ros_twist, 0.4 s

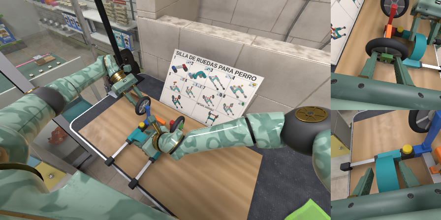R 352 222 87, 18 75 -64, 97 -23 0, 56. L 496 311 134, -20 -75 -63, -97 25 0, 38. Base. Head 22 50. Camera 134 29 598, 59 24 -77, 38 -93 0

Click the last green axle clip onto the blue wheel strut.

right_twist: {linear: {x: -0.006, y: -0.023, z: 0.055}, angular: {x: 0.00, y: 0.00, z: 0.00}}
right_gripper: {position: 0.056}
left_twist: {linear: {x: 0.006, y: 0.035, z: 0.040}, angular: {x: 0.03, y: -0.01, z: 0.00}}
left_gripper: {position: 0.038}
cmd_vel: {linear: {x: 0.000, y: 0.000}, angular: {z: 0.000}}
head: {pan: 0.00, tilt: 0.00}
